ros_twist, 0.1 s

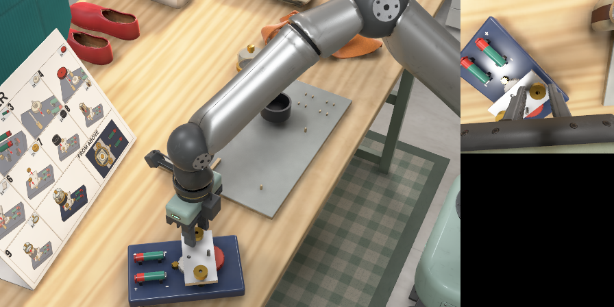R 518 321 74, 0 0 -100, -3 -100 0, 34. Base. Camera 121 909 1027, 33 -60 -73, -87 -49 0

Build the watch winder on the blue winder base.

twist: {linear: {x: 0.001, y: 0.004, z: -0.003}, angular: {x: 0.00, y: 0.00, z: 0.00}}
gripper: {position: 0.000}
cmd_vel: {linear: {x: 0.000, y: 0.000}, angular: {z: 0.00}}
